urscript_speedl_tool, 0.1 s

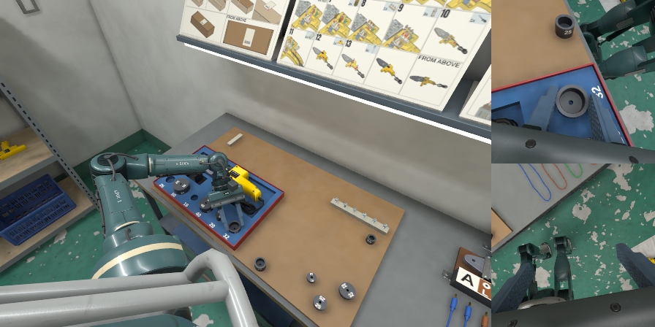R 319 402 -114, 0 100 0, 46 0 -89, 110. L -65 707 431, 23 73 -64, -94 0 -34, 41. Base. Camera 1561, -3 71 71, 100 4 0

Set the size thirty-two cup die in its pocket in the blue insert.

speedl(in_tool([0.000, 0.000, 0.000, 0.00, 0.00, 0.00]), a=5) # right
rq_move(0) # right
speedl(in_tool([0.005, 0.000, -0.004, 0.00, 0.00, 0.00]), a=5) # left
rq_move(126) # left
set_base([0.000, 0.000, 0.00])
